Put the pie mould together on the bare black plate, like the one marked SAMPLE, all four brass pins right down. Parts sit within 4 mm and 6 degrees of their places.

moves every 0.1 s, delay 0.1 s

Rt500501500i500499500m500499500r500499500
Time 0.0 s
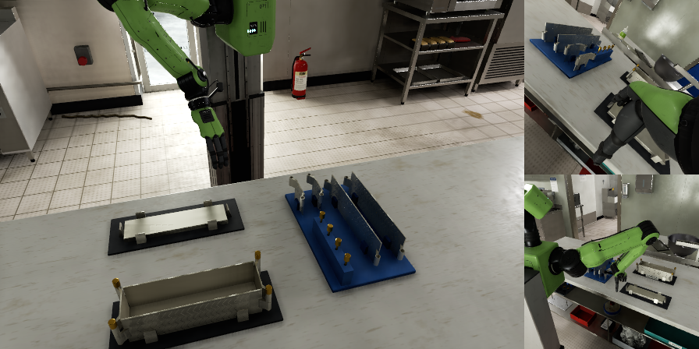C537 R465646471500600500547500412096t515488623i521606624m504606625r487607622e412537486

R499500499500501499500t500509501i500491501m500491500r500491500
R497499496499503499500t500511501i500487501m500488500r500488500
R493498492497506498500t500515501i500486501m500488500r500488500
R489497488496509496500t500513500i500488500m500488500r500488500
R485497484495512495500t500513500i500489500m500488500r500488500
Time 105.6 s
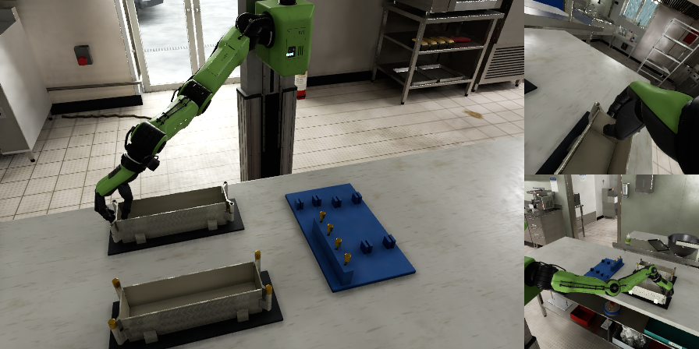C537 R406660418499598482408492462013t515532624i521561626m504561625r487561621e446619509

Rt500495500i500505500m500505500r500505500
Rr500505500
hold
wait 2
R500498500
R500493500
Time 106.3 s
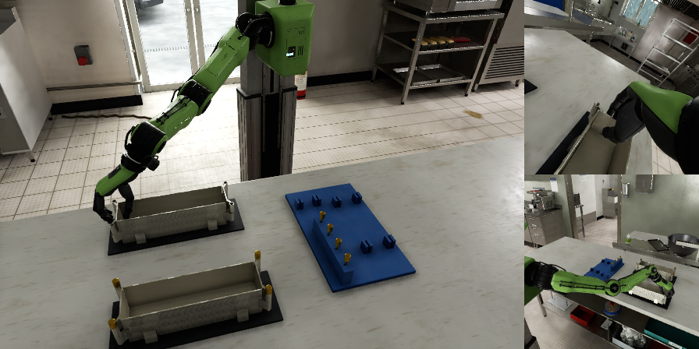C537 R406660418499598482408492462023t515528624i521566626m504566625r487567621e446619509

R501488500
R501483500
R502479500501499500500
R508473498501497500500
R519471494501494500500
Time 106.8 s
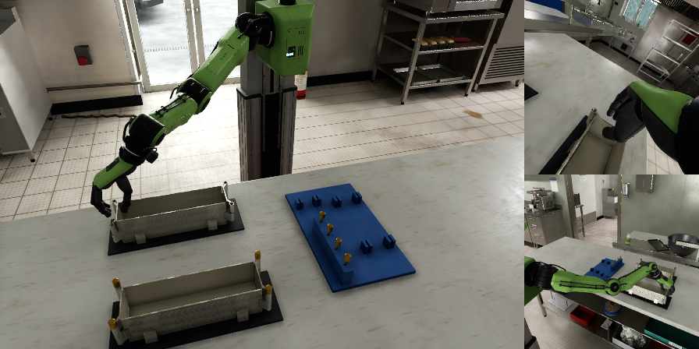C537 R406652418499599483408493462023t515528624i521566626m504566625r487567621e445616508

R535480489502490499500
R548492486504486499500
R555499485504484499500
R556500486504483500500
R556500487503483500500
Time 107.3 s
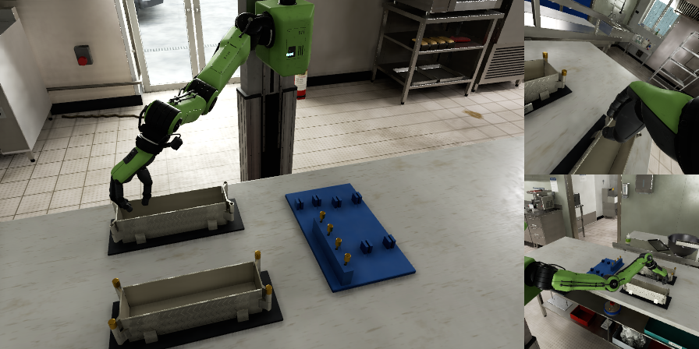C537 R429645412504599488419496442023t515528624i521566626m504566625r487567621e455617504

R556500489503483500500
R557500490503483500500
R557500492502483500500
R557500494502483500500
R558500495502483500500
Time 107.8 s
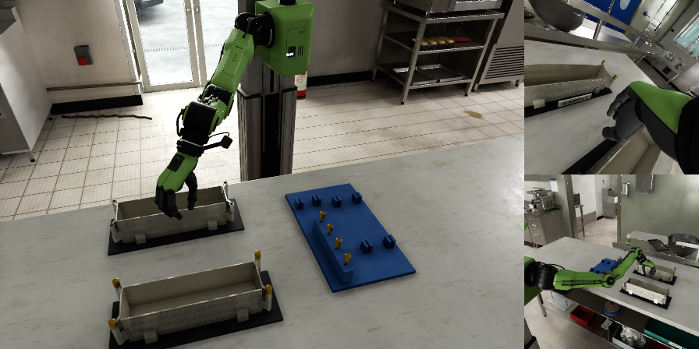C537 R459645407505600495441499419023t515528624i521566626m504566625r487567621e469620501

R558499497502483500500
R558499499502483500500
R558499500501483501500
R559499502501483501500
R558499504501483501500
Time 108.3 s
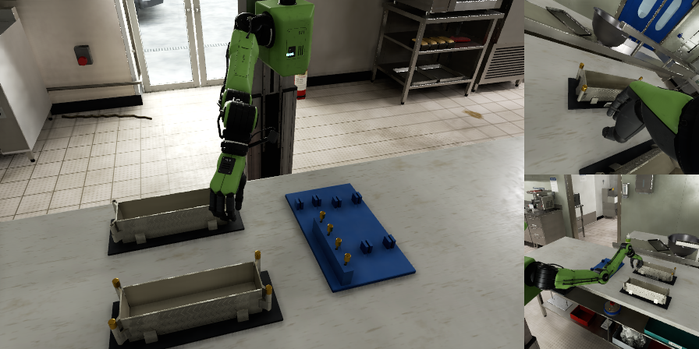C537 R489645407505600500470501405023t515528624i521566626m504566625r487567621e483621499

R558499505500483501500
R558499507500483501500
R558499509500483501500
R557498511500483501500
R554498512499483501500
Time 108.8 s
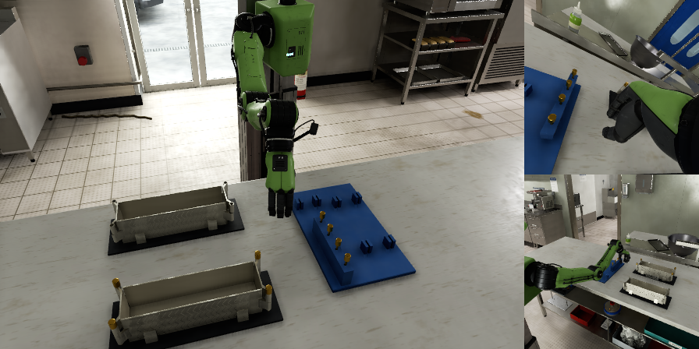C537 R520645412502600501501501400023t515528624i521566626m504566625r487567621e499622501

R546498511499486501500
R537499510499489501500
R525499507500492500500
R516499505500495500500
R508499502
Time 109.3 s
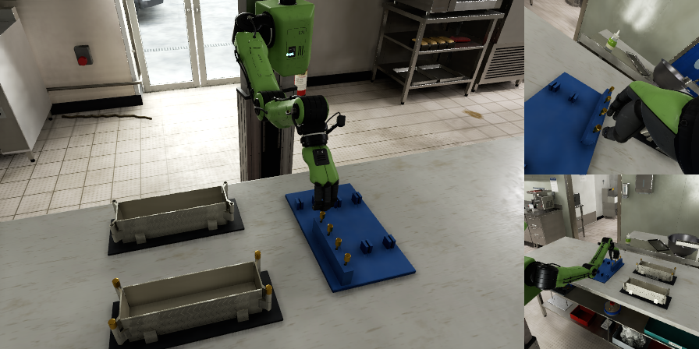C537 R539644417500600500522500403023t515528624i521566626m504566625r487567621e507622503

hold
hold
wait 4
R499504500t500504500i500498500r500498500
R498509500t501508499i500495499m500498500
R497515500t500503500i500498500m500499500
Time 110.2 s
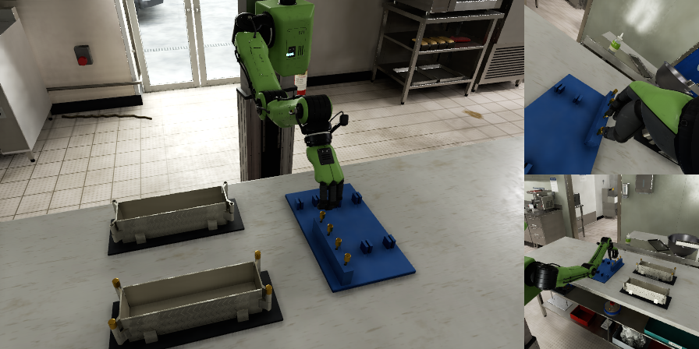C537 R540645417500600500523500403021t515529624i521565626m504566625r487566621e507623504

R497517501500500500500t500498500
R498518501i500502500
R499515500
R499513500500500500500
R499509500
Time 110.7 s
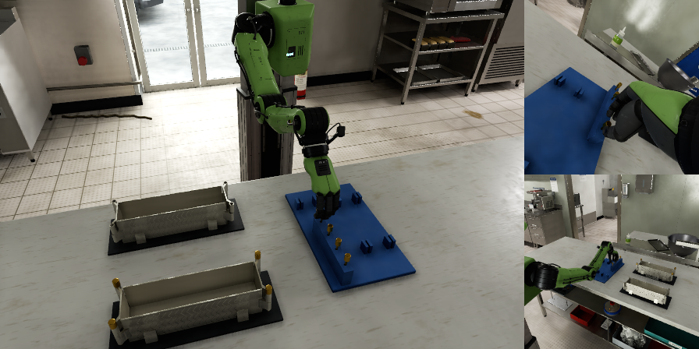C537 R539653417500600500523500403020t515529624i521564625m504565625r487565621e506627505

R500504500
hold
hold
Rt500504500i500497500m500496500r500496500
Rt500505500i500496500m500495500r500495500
hold
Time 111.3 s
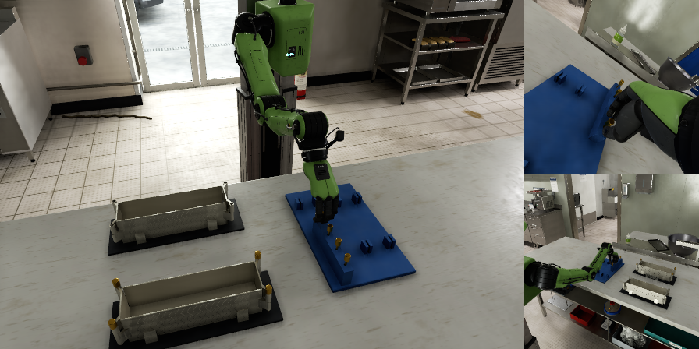C537 R539655417500600500523500403017t515531624i521563625m504563625r487563621e506628505

Rt500504500i500496500m500495500r500495500
Rt500504500i500496500m500495500r500495500
Rt500504500i500496500m500495500r500495500
Rt500499500i500496500m499500500r500495500
Rt500503499i500499500m500499499r500496500
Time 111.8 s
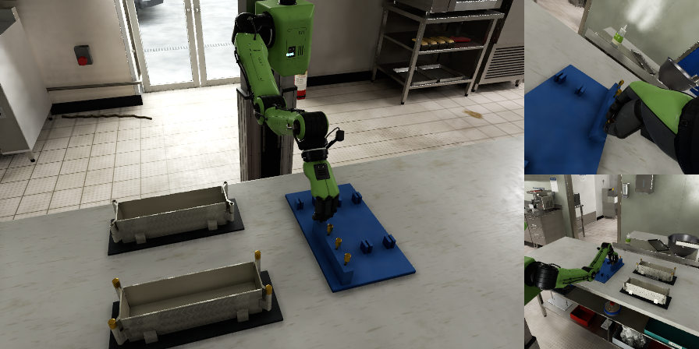C537 R539655417500600500523500403008t515535625i521558625m504557626r487556621e506627505

Rt500508498i500498499m500498499
hold
Ri500497499
Rm500497499r500499500
R500498500t500505498
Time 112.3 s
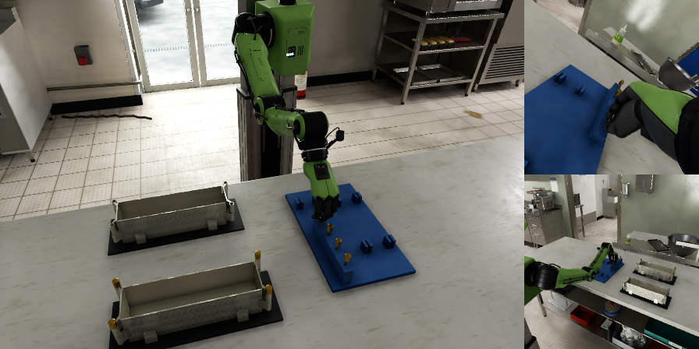C537 R539655417500600500523500403006t515536624i521558625m504558626r487552621e506628505

R500494500m500496498
R500488500
R500482500
R500477500
R500476500
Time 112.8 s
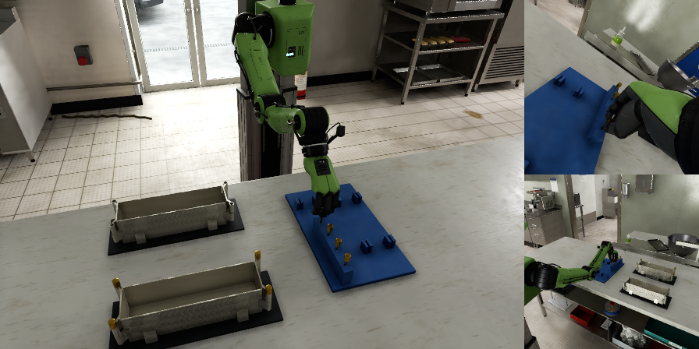C537 R539649417500600500523500403006t515536624i521557625m504557625r487551621e507625504

R500474500
R499470500
R495465500500501500500
R482467501501505500500
R467472502501510499500
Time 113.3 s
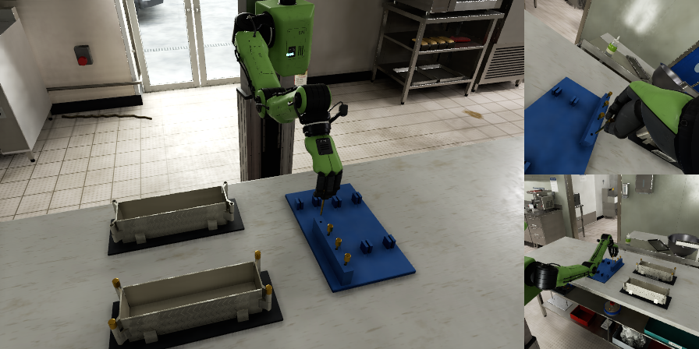C537 R537633417500600500522500402006t515536624i521557625m504557625r487551621e506617501

R455483504501514499500
R449494505501516499500
R448500507501517499500
R448501509501518500500t501507498i500496498
R447501512501518500500t500506498
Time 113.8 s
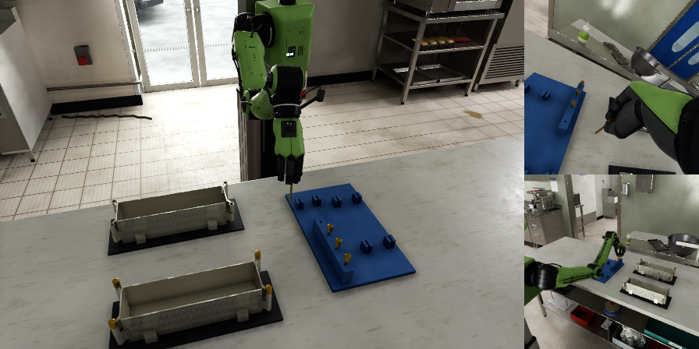C537 R513628419502600501494501400006t515536624i521557625m504557625r487551621e492622500

R447500514500518501500t500507498
R450500515500517501500t500508498
R453500515500516502500
R461500514499513502500
R470500512499511502500t500506498i499497499
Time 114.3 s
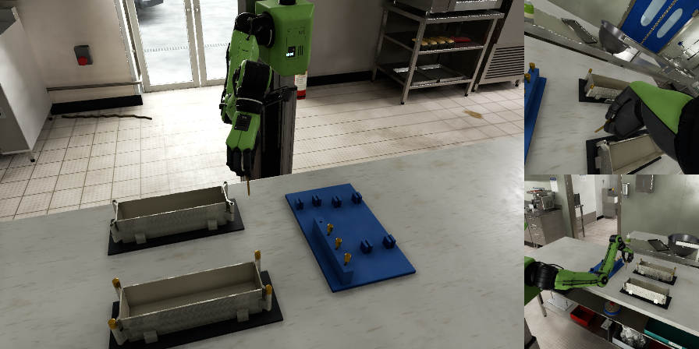C537 R487628426501600500464500407005t515537624i521557625m504557625r487551621e475627503

R479499508500507501500
R487499505500504501500t500505498
hold
hold
hold
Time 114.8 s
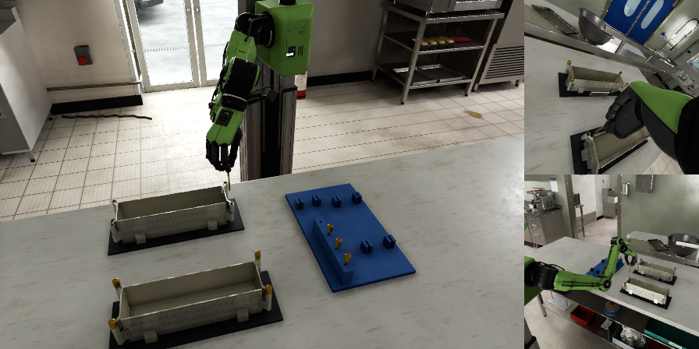C537 R479627429500600499455499411006t515536624i521557625m504557625r487551621e471628504

hold
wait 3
R500503500
R501507499
R502511499499499501500
R503512499498498501500
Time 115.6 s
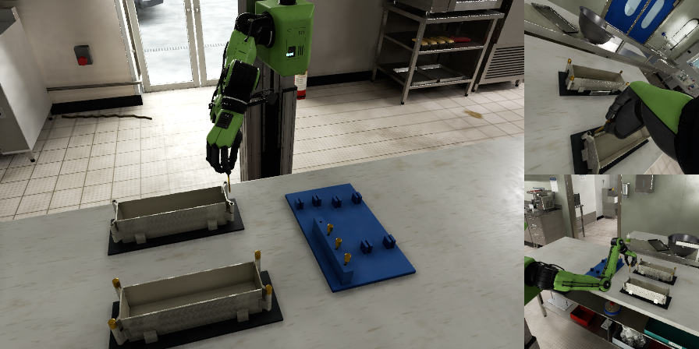C537 R479630429499600498455498411006t515536624i521557625m504557625r487551621e470629505

R503513499498498501500
R503513499
R502513499
R501513500
R500513500
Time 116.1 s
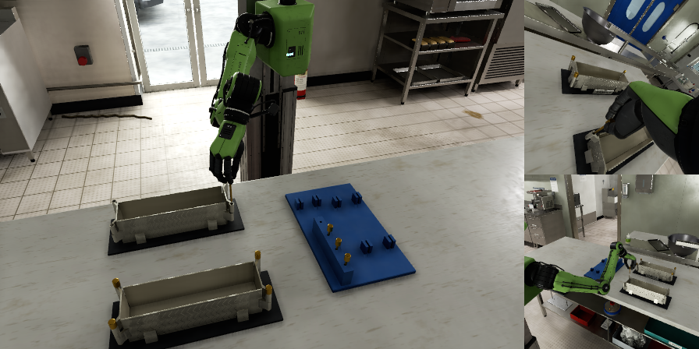C537 R480637428498600497457496410006t515536624i521557625m504557625r487551621e470634508

R500513500
R500513500
R500514500
R500514501
R500514500
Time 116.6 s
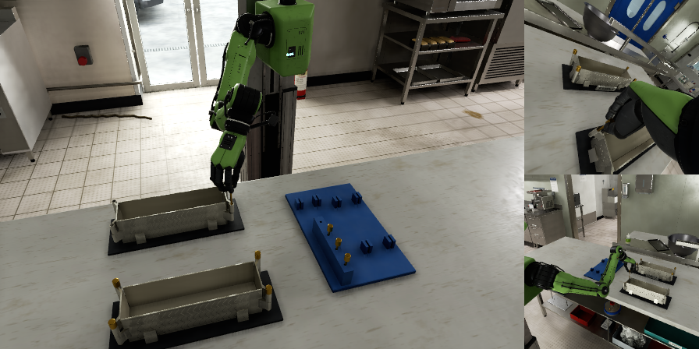C537 R480645428498600497457496410006t515536624i521557625m504557625r487551621e469637510

R500515500
R500516500
R501516501
R501514501
R500509500
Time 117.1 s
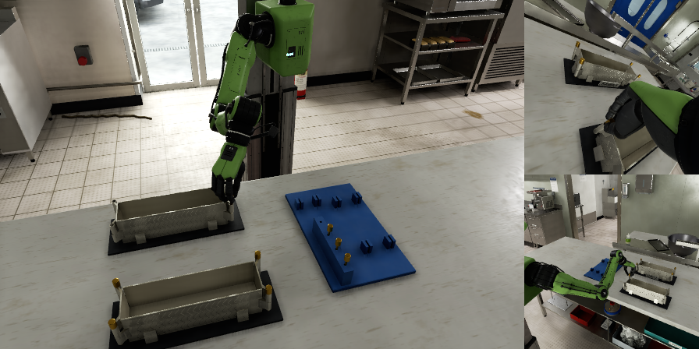C537 R480653428498600497457496410006t515536624i521557625m504557625r487551621e468641513

R500505500
R500502500
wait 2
Rt500503500i500499500m500498500
Rt500499500i500499500m500499500
Rt500498500i500502500m500502500r500502500
Rt500497500i500503500m500503500r500503500
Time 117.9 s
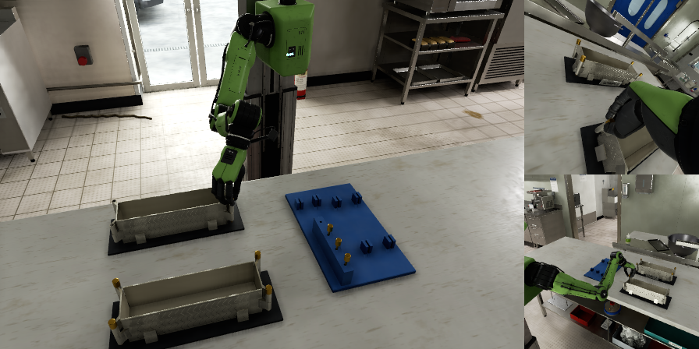C537 R480654428498600497457496410008t516535624i521558625m503557625r487552621e468641514

Rt500496500i500504500m500504500r500505500
Rt500494500i500507500m500508500r500511500
Ri500505500r500512500
Rt500496500i500504500
Rr500505500
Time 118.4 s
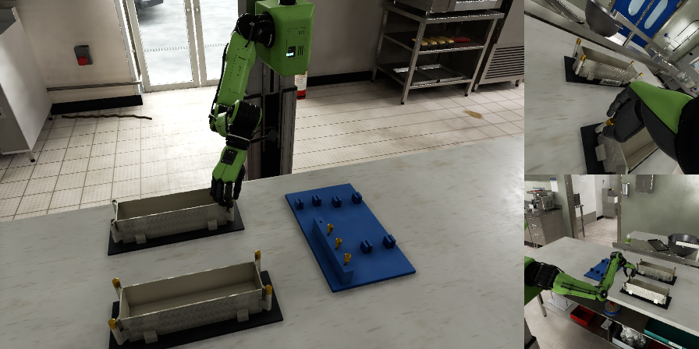C537 R480654428498600497457496410022t515528624i521565625m503566625r487565621e468641514

hold
hold
R500499500
R500496500
R500493501
R500489501
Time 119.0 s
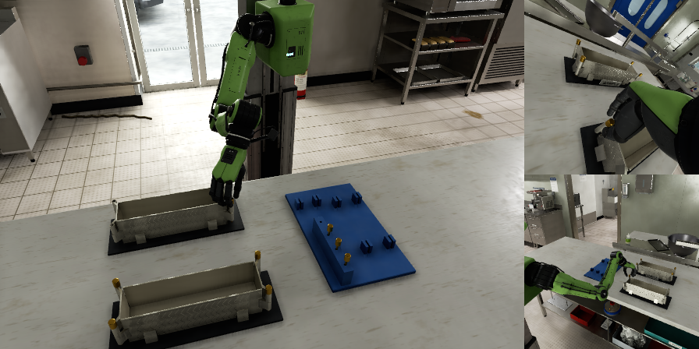C537 R480653428498600497457496410023t515528624i521566625m503566625r487567621e468641513

R500486500
R503484497500499500500
R509483493500497499500
R517487488501494499500
R525492483502490499500
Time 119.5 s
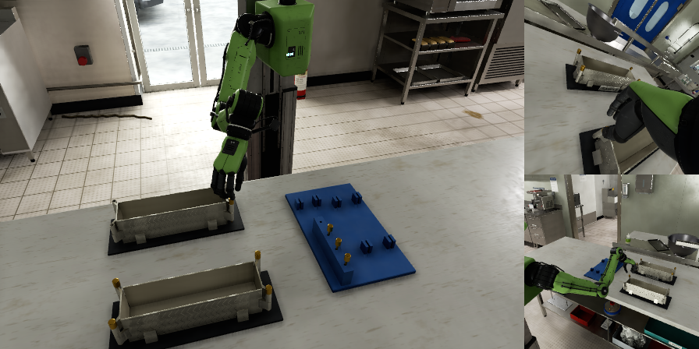C537 R483645426499600497461497408024t515527624i521566625m503566625r487567621e472636509

R528496481502489499500
R525498483502490499500
R519499488501493500500
R513500493500495500500
R507500496
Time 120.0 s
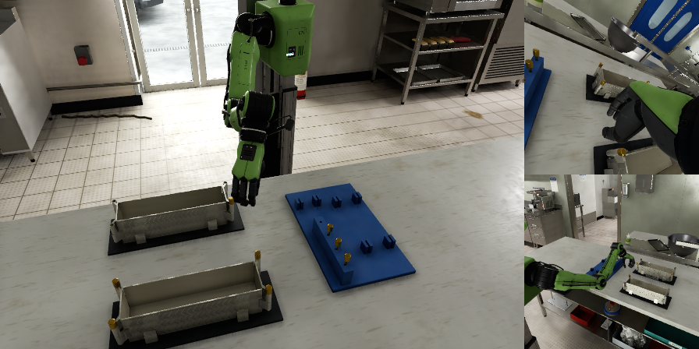C537 R495644418500600500476500403024t515527624i521566625m503566625r487567621e482631504

hold
R501500500500500500500
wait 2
B502500505
B509500519
R502500499 B519501537
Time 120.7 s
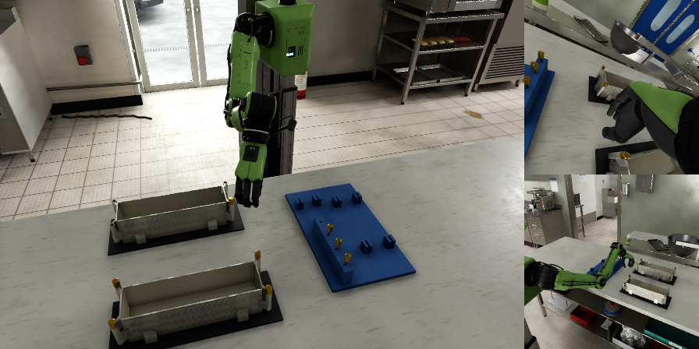C537 R497644418500600500478500403024t515527624i521566625m503566625r487567621e485630502

B526501552
R505502497 B528501556
B526501551
B519501539
R497497502499500500500 B509500520
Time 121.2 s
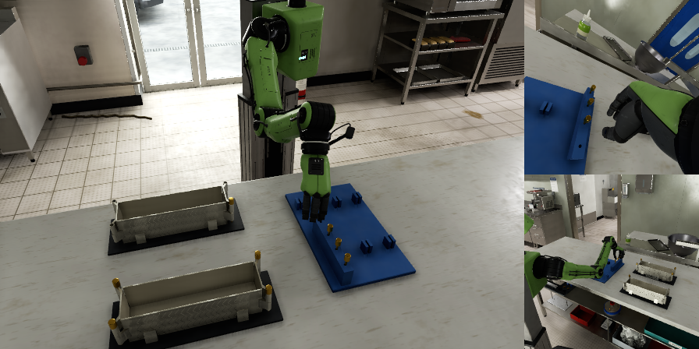C537 R540644405500600501496501400024t515527624i521566625m503566625r487567621e512630487

R497498502
R496499502
hold
hold
hold
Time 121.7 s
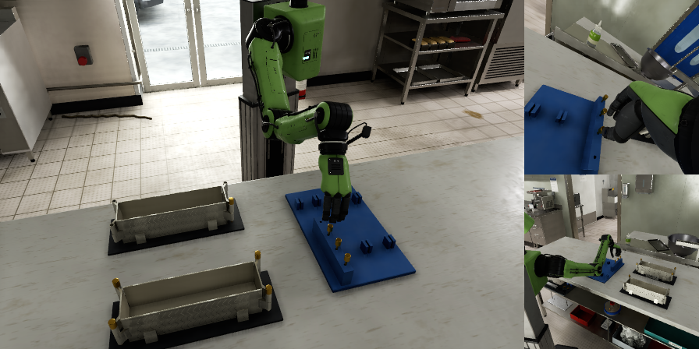C537 R543644405500600500498500400024t515527624i521566625m503566625r487567621e513631487

hold
hold
hold
hold
hold
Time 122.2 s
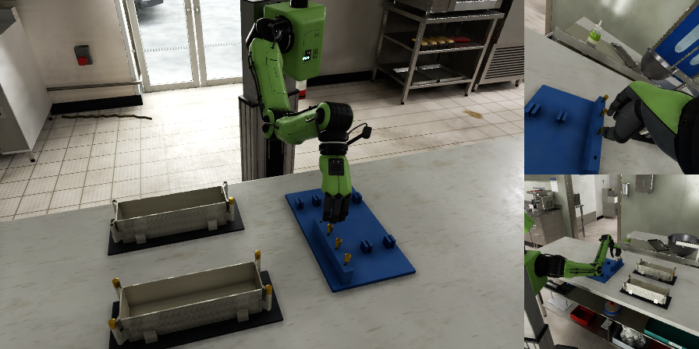C537 R544644405500600500498500400024t515527624i521566625m503566625r487567621e513631487

hold
R499504500t500502500i500499500m501498500r500498500
R497510500500501500500t500505499m501499500
R496515501t500501500m500499500
R496517501501502500500t500503500m500499500
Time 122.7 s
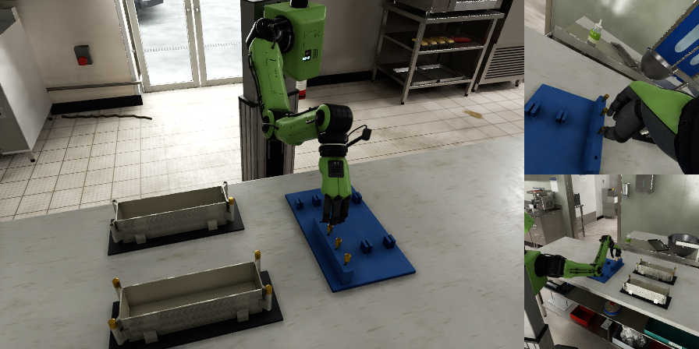C537 R543647405500600500497500400020t515530624i521565625m504565625r487565621e512632488

R498516500t500499500
R499515500t500502500i500499500
R500512501t500498500
R500509500
R500505500
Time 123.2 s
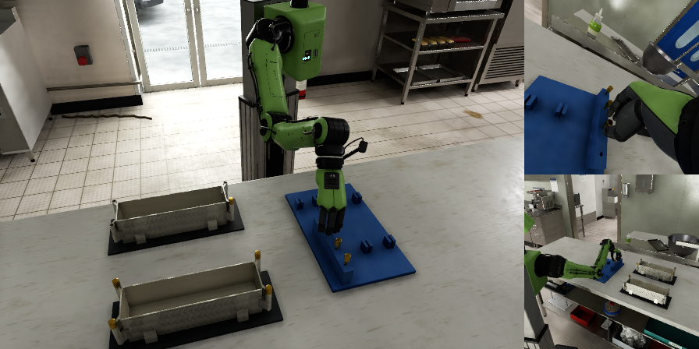C537 R542654405500600501495501400019t515530624i521564625m504564625r487565621e510635489

hold
hold
hold
Rt500504500i500497500m500495500r500495500
hold
Rt500504500i500497500m500495500r500495500
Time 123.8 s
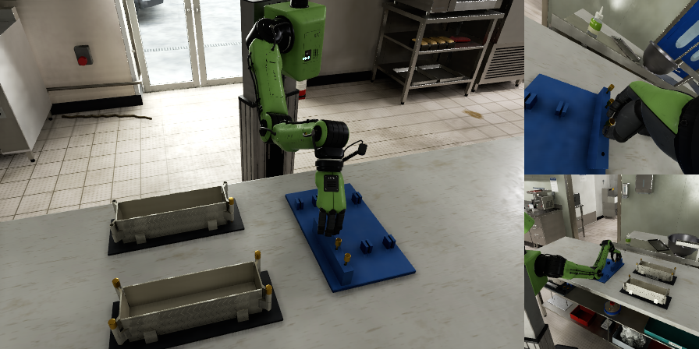C537 R542655405500600501495501400015t515531624i521562625m504561625r487562621e510635489

Rt500504500i500496500m500495500r500495500
Rm500495500r500495500
Rt500503500i500496500m500495500r500495500
Rt499499500i500496500m500500499r500495500
Ri500496500m500501499r500495500
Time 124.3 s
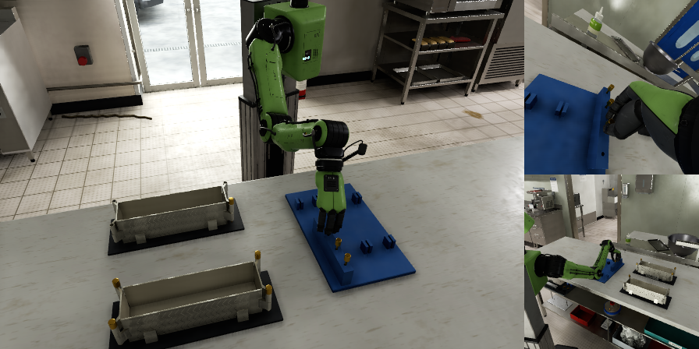C537 R542655405500600501495501400008t515534625i521557625m504556626r487554622e510635489

Ri500496500
Rt500504499i501500500m500499500
Rt501508498i500499499m500497499
Rt501506499i500500499m500498500
Ri499498499m500498499
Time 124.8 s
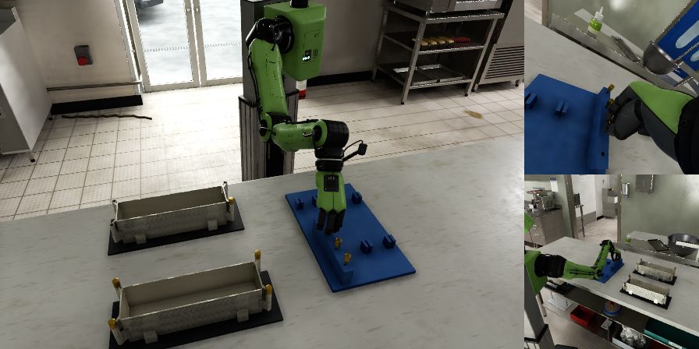C537 R542655405500600501495501400007t515535624i521556625m504557625r487551622e510635489

R500499500t500504499i500497499m500497499
R500496500t500505499
R500491500
R500486500
R500480500
